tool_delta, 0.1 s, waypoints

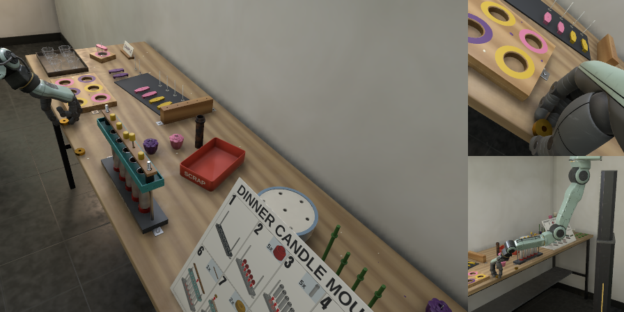R -519 670 980, 0 100 0, 82 0 57, 24, tips 20 33 149, 31 76 150, 8 77 150, -13 48 80. Base. Camera 689, 7 61 79, 99 -11 0

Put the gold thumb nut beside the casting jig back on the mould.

R500500500500500500484t500502499i499496499m500497499r500500500 B499500500
